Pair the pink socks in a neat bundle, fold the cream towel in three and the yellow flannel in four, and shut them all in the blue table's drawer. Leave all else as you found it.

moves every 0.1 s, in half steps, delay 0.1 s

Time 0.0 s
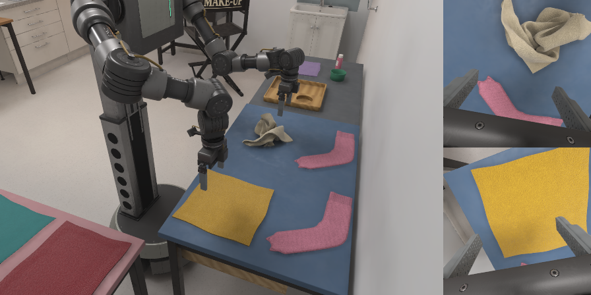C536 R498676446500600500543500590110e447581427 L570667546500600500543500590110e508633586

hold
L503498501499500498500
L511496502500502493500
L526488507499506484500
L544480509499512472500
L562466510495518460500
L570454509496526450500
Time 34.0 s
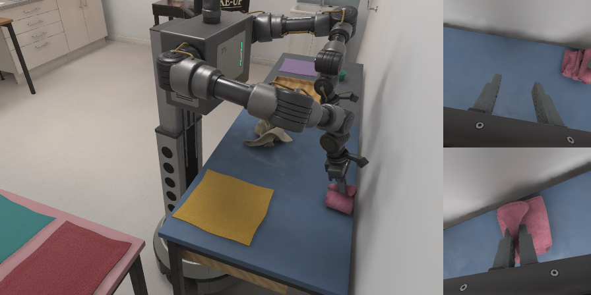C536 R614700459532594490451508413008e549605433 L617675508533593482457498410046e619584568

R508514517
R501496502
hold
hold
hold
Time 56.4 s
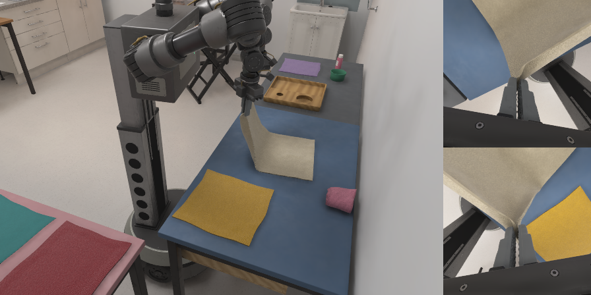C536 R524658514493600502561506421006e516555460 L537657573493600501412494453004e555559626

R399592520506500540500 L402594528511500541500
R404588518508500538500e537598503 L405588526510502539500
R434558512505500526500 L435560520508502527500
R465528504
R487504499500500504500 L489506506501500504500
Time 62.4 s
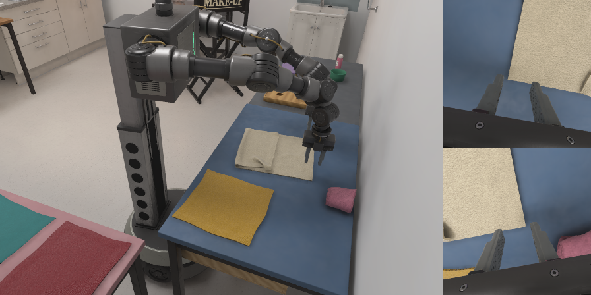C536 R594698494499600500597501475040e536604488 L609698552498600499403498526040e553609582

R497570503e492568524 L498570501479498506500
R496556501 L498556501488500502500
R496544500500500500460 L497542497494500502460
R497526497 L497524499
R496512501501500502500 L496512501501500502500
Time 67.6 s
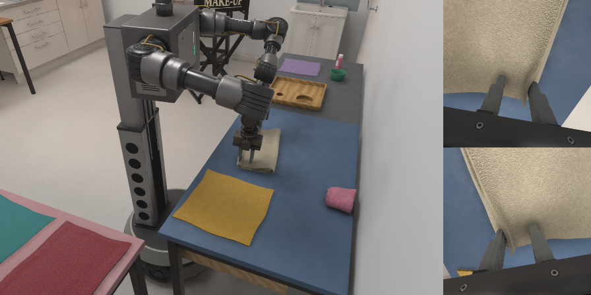C536 R530709510497600500596503474034e527611457 L544710569497600501403497525034e563608618

hold
R502500499 L502500499
hold
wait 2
R502464499 L502466499
R506430498 L506430498
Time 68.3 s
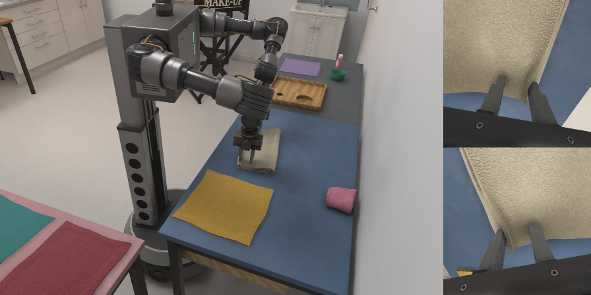C536 R530709510497600500596503474034e527611457 L545709569497600501403497525034e563608618

R516406496 L515406494
R521410494501500502503 L524408495e499420509
R541416489 L541416489
R552430485 L553430487
R543456489 L543456489
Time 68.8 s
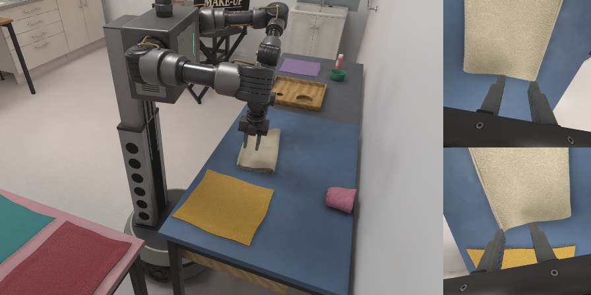C536 R536690509497600501596503474037e526597455 L550690568497600500403497525034e564593620

R521482494 L521482494
hold
hold
hold
hold
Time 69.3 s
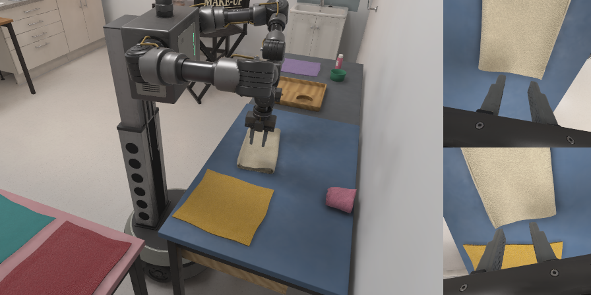C536 R540686508496600501596504474037e526592454 L554686567497600500403497525034e563589620

hold
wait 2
B501500494
B504500483
B507500469
R500502496 L500500496 B510500457
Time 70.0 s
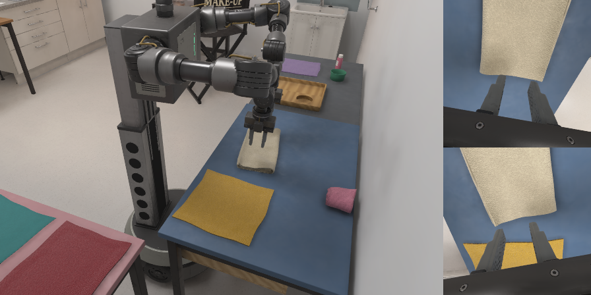C536 R539685505496600501596504471037e524592453 L555686564497600500404497528034e565589618

R500502494 L501500493 B512499446
B515499436
B516499430
B517499425
B518499419
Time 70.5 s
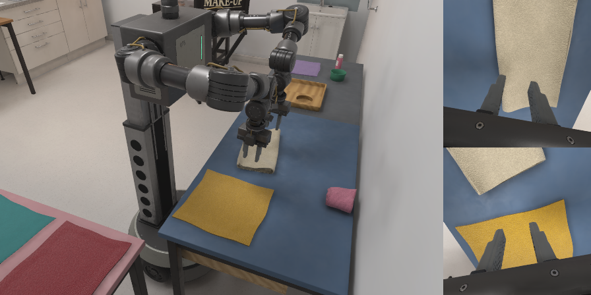C536 R531686482497600502587504452037e507592436 L559686536497600501412497547034e579589590

B519498417
L499500498 B519498418
R497500497 B518499421
B517499427
B516499432
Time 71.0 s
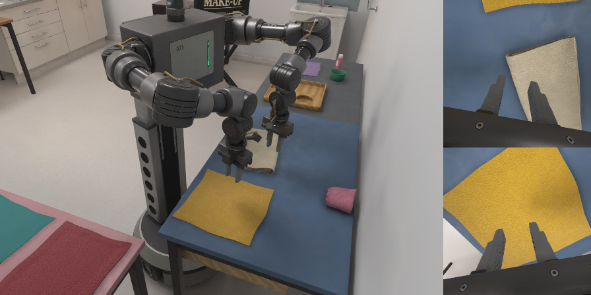C536 R513686455497600503570504429037e476592418 L555686499497600502429497570034e589589545

R500498503 B514499440
B511499450
B508499462
R502498504 B506500474
L502498505 B503500487
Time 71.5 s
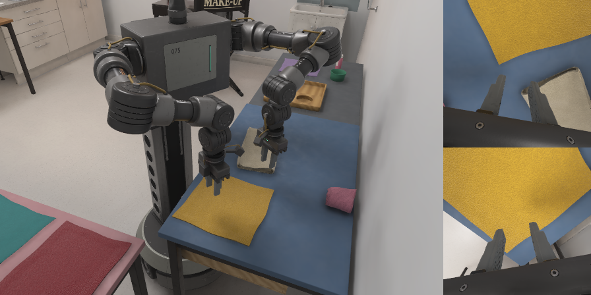C536 R497686442498600503556504417037e452592411 L547686477498600503443497582034e588589513

R504498505
hold
L501500503
hold
hold
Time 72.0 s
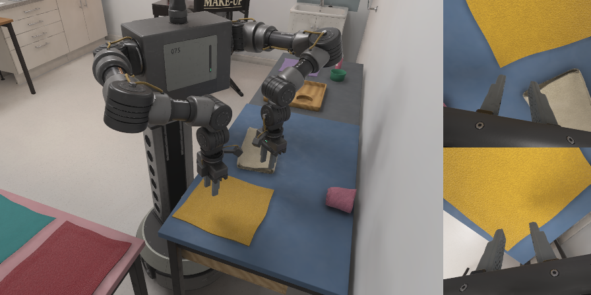C536 R496686442498600503555504416037e450592411 L546686476498600502444497583034e588589510

hold
hold
R536504471500486500500 L505506487500486500500
R570508442498470499500 L509514471500470500500
R595512419498460499500 L513520459500460500500
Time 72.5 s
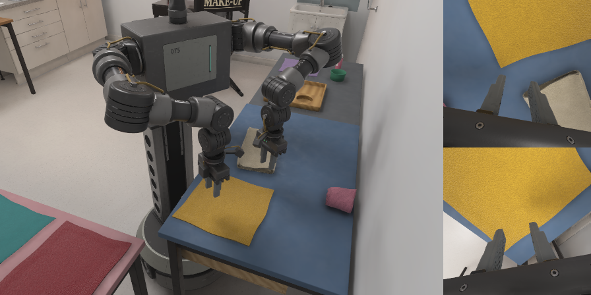C536 R500686439498600503559504419037e451592411 L546686475498600502441497580034e588589510

R599512417498458499500 L515522460498458499500
R600512420499460497500 L512526470499458497500
R595516424499458497500 L506532480499458497500
R581538434497456496500 L503538486498458499500
R562556447496456498500 L504538488498462499500
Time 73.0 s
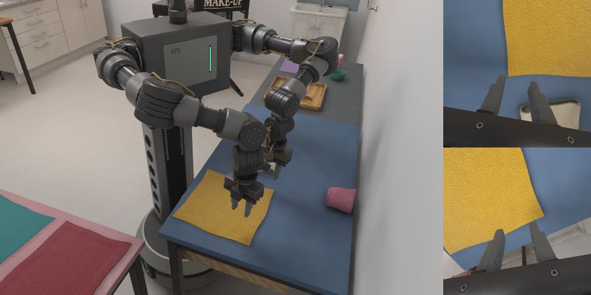C536 R522689420498600502582503443037e466594419 L549693468498600502417498556034e586595507

R538550468498470499500 L504526493498474499500
hold
L498500499
L497498501500500500500
L497498501
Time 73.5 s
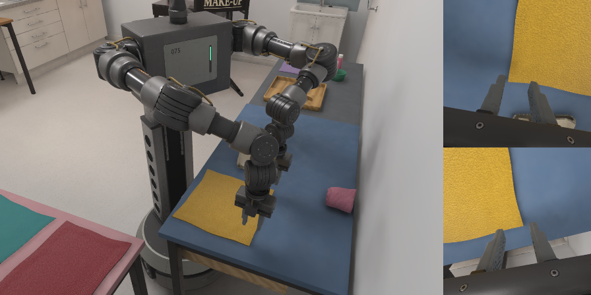C536 R529697415498600501590502457037e476600426 L550697466499600500410499543034e586600507

hold
hold
R502502501
hold
hold
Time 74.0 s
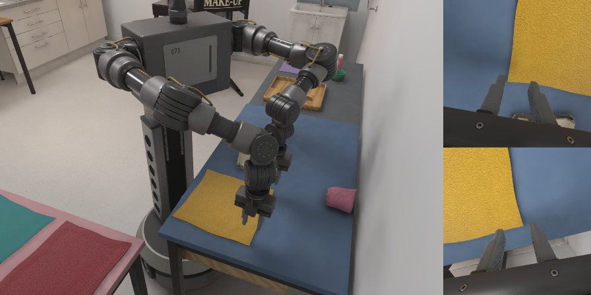C536 R529697415498600501590502457037e476600426 L549697466498600501409498542034e586600507

hold
hold
R494532503 L502532501
R489562508500498500500 L502564501
R486580509 L501582503
R491572504 L502572501
